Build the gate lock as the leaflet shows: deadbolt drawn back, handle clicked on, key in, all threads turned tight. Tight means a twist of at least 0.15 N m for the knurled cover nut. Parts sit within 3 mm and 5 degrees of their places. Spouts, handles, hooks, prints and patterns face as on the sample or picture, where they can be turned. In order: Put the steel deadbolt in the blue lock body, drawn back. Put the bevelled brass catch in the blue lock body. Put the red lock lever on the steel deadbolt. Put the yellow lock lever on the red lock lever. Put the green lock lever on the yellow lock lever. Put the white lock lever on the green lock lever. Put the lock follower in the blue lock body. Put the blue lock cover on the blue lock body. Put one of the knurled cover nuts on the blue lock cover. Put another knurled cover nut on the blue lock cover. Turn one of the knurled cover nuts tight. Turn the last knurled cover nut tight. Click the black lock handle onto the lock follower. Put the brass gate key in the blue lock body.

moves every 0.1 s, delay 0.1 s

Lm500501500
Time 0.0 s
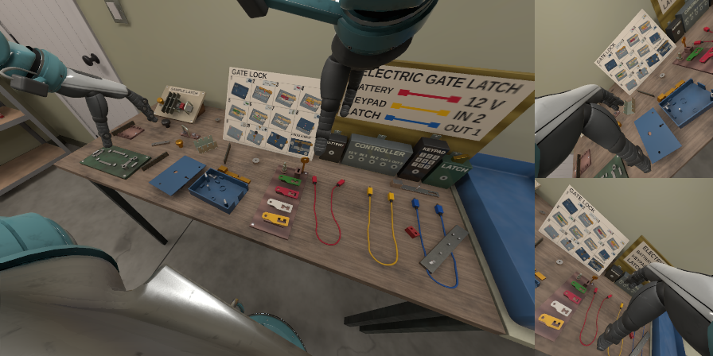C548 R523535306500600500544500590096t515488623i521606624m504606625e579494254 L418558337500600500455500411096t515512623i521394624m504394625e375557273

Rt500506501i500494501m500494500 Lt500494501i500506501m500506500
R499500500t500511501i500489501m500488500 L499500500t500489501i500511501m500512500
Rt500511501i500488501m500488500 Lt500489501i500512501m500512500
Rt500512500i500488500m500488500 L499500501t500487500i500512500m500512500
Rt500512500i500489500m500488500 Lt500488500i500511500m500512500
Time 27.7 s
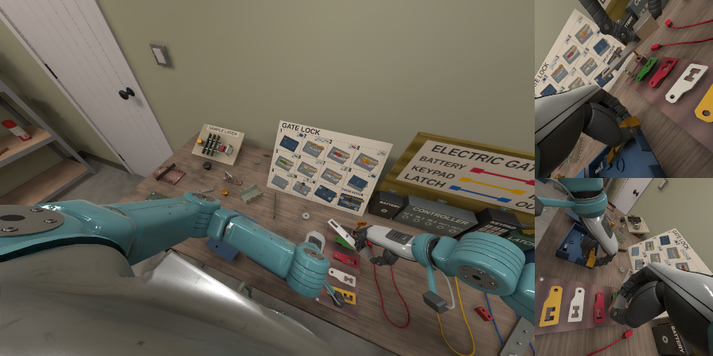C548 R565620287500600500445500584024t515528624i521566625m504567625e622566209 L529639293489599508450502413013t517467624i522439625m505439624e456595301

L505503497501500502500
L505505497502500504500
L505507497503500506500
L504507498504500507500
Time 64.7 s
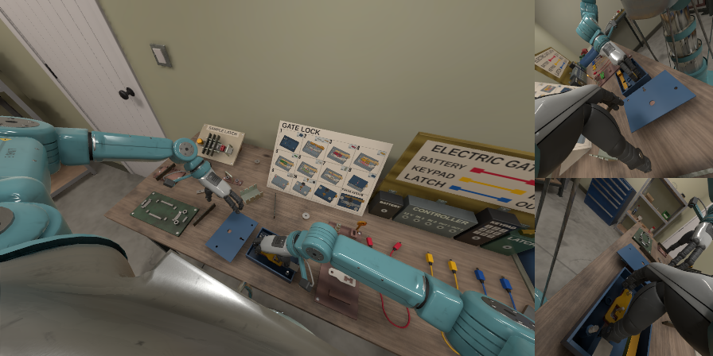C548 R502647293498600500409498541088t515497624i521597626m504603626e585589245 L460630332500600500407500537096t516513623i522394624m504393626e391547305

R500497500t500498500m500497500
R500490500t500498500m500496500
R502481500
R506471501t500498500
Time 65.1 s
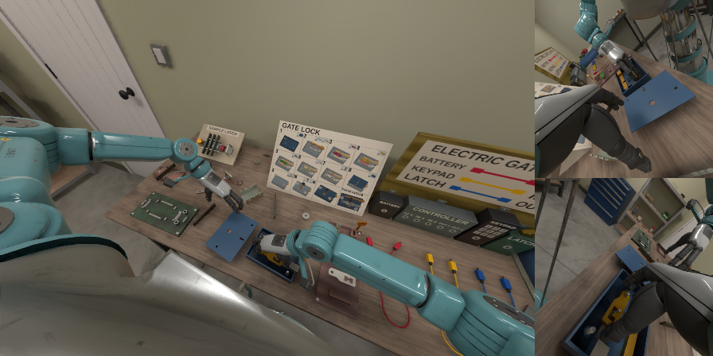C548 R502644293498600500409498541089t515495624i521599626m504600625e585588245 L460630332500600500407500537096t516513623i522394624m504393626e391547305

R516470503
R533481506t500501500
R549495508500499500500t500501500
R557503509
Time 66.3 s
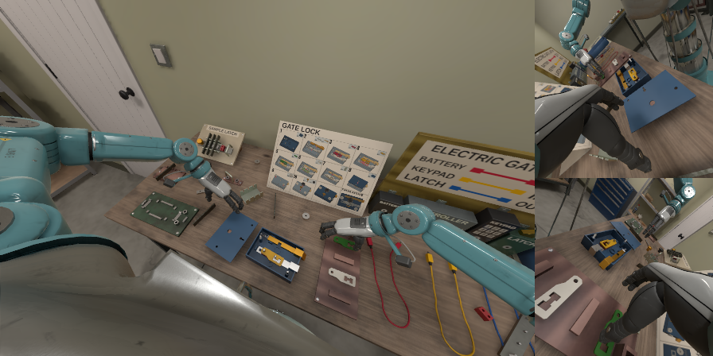C548 R560639303500600501407500538089t515495624i521599626m504599625e610574233 L460630332500600500407500537096t516513623i522394624m504393626e391547306

R516508503
R506505501
hold
R500500500500499500500
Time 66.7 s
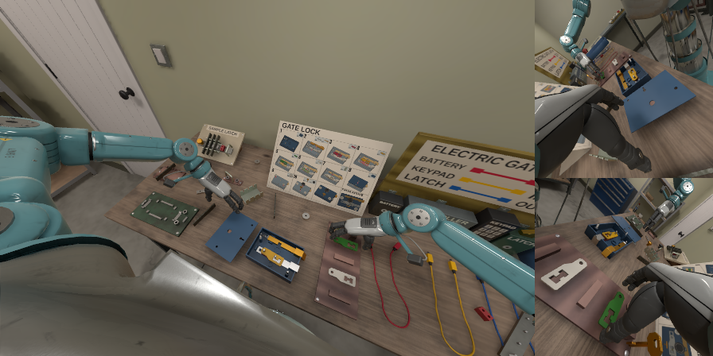C548 R565641304500600500407500538089t515495624i521599626m504599625e610574233 L460630332500600500407500537096t516513623i522394624m504393626e391547306

hold
hold
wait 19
R500501500
R499506501
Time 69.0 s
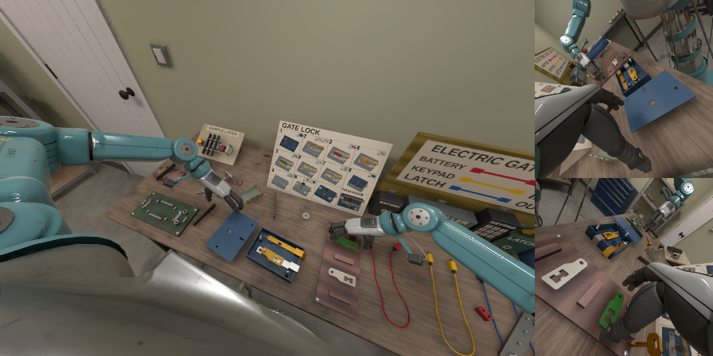C548 R565641304500600500407500537089t515495624i521599626m504599625e610574233 L460630332500600500407500537096t516513623i522394624m504393626e391547306

R499512502
R499514502
R500511501
R500506500
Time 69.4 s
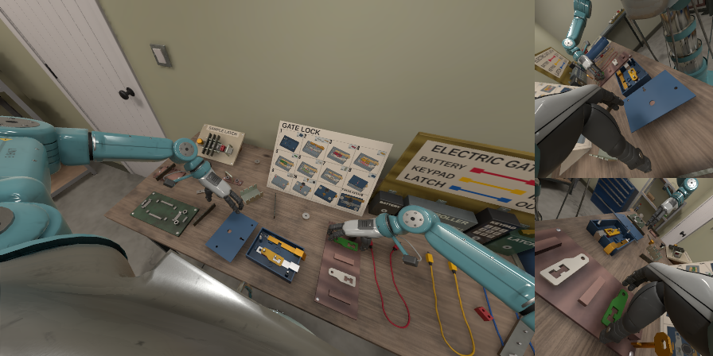C548 R564645304500600500407500537089t515495624i521599626m504599625e608576233 L460630332500600500407500537096t516513623i522394624m504393626e391547305

R500503500
hold
R500500500
hold
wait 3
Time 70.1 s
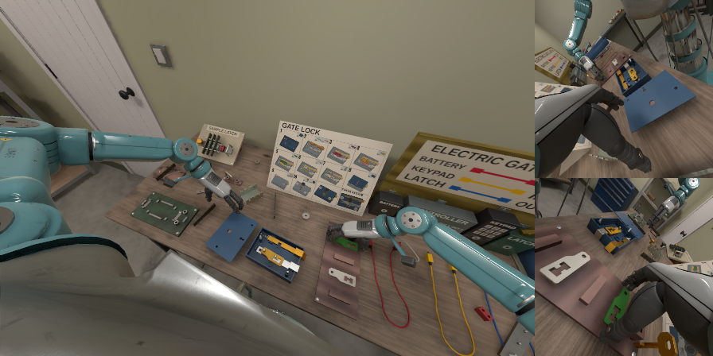C548 R564646304500600500407500537089t515495624i521599626m504599625e608577234 L460630332500600500407500537096t516513623i522394624m504393626e391547306

Rt500505500i500497500m500495500
hold
Ri500497500m500495500
Rt500504500i500497500m500495500
Rt500504500m500495500
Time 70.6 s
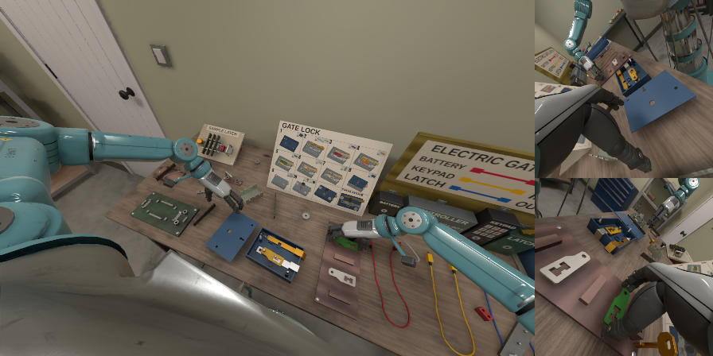C548 R564646304500600500407500537079t515500625i521595626m504593625e608577234 L460630332500600500407500537096t516513623i522394624m504393626e391547306

Rt500504500i500497500m500495500
Rt500499500i500497500m500501500
Rm500501500
Ri500497500
hold
Ri500497500
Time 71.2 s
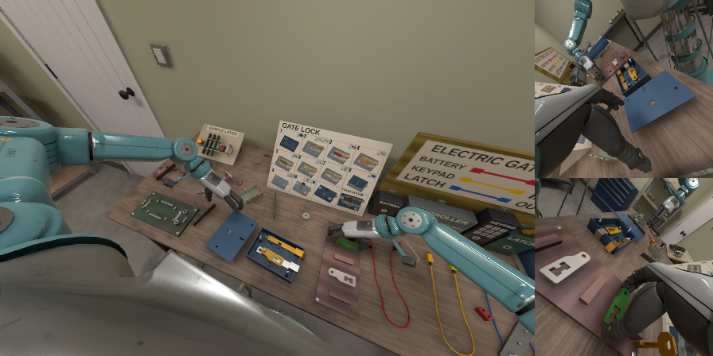C548 R564646304500600500407500537077t515500624i521591626m504592625e608577234 L460630332500600500407500537096t516513623i522394624m504393626e391547306

Ri500497500
hold
Ri500497500
Ri500497500
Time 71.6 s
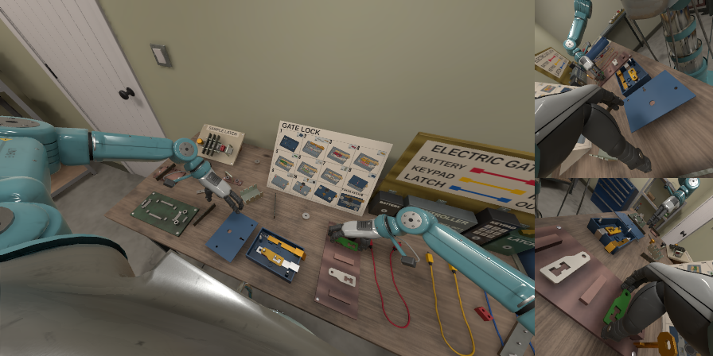C548 R564646304500600500407500537075t515500624i521588626m504592625e608577234 L460630332500600500407500537096t516513623i522394624m504393626e391547306

hold
Ri500497500
Ri500497500
Ri500497500
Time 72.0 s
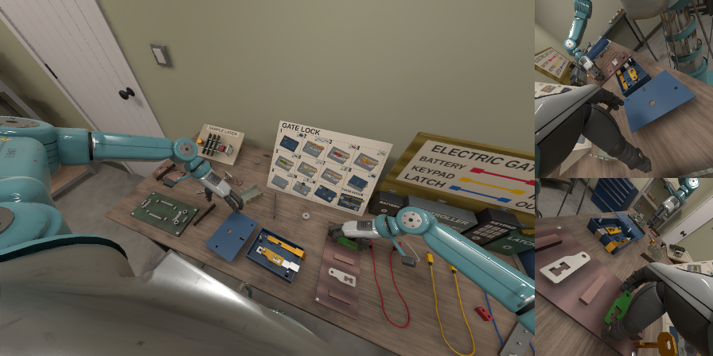C548 R564646304500600500407500537074t515500624i521585626m504592625e608577234 L460630332500600500407500537096t516513623i522394624m504393626e391547306

Ri500496500
Ri500496500
Ri500496500
Ri500495500
Rt500504501i500498500m500499500
Rt500509501i500495499m500497500
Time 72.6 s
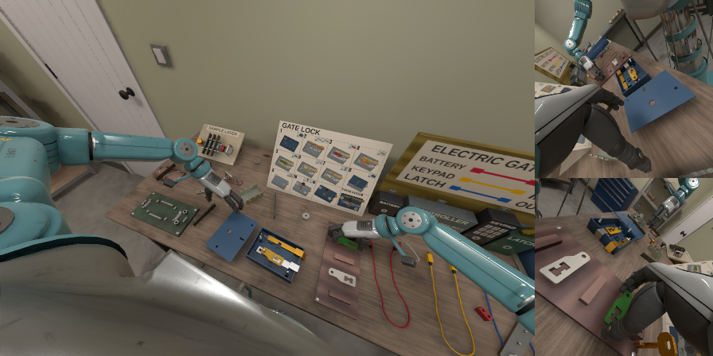C548 R564646304500600500407500537071t515500624i521580626m504592625e608577234 L460630332500600500407500537096t516513623i522394624m504393626e391547306

Rt500513501i500493499m500496500
R500497500m500495500
R500490500t500509500i499493499m500494500
R493484499500501499500i499495499m500492499
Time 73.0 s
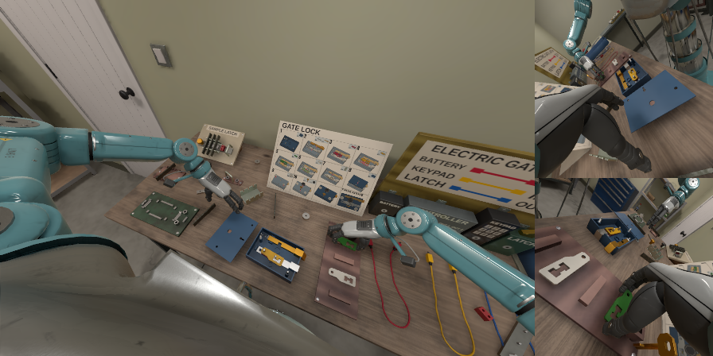C548 R564646304500600500407500537065t516505625i522577625m504593626e608577234 L460630332500600500407500537096t516513623i522394624m504393626e391547306

R477482496m501491499
R462484494500502500500t499509499
R452490492500503501500e496499508
R447495491500503501500
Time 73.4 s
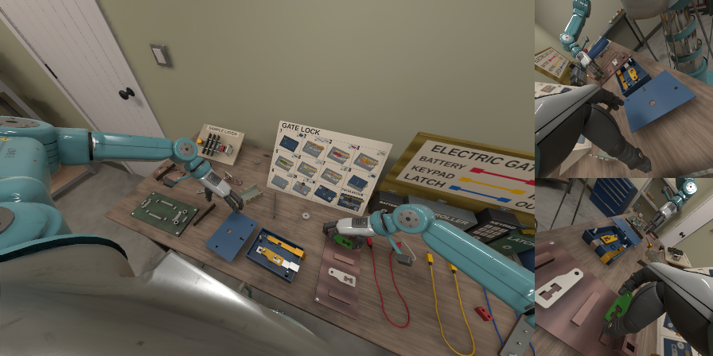C548 R556639303501600500408500538062t516505625i521572624m504593625e609575234 L460630332500600500407500537096t516513623i522394624m504393626e391547306

R445497490500502500500t499511500i500498500m500490500
R445497491500503500500
R445496491500503500500
R446496491500503501500
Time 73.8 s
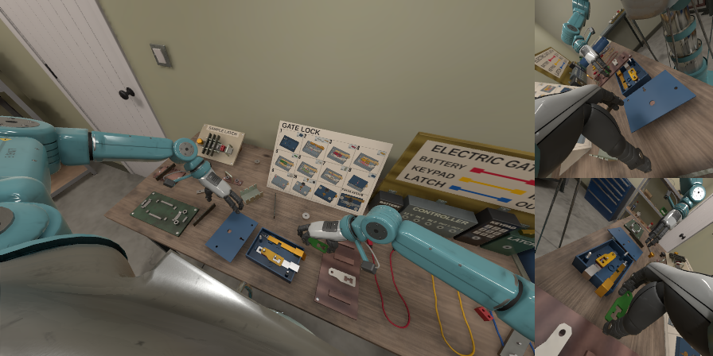C548 R534638299501600500409500542062t515505624i521571625m504593625e604577239 L460630332500600500407500537096t516513623i522394624m504393626e391547306

R446497490500503501500
R448499491500503500500
R452503492500502500500
R465508494500502500500
